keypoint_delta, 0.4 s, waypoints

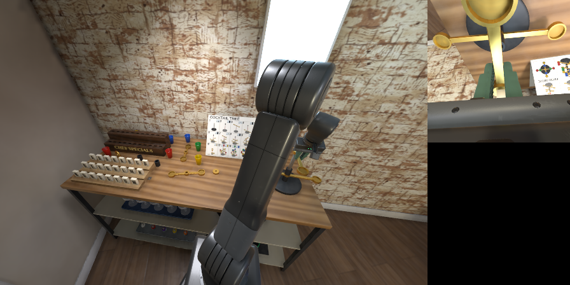R 417 463 525, 8 95 30, -97 0 25, 13. Base. Head 9 36. Camera 1487, 0 58 81, 100 0 0

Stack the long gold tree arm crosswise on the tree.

R500578499487499504513500498 B500500500
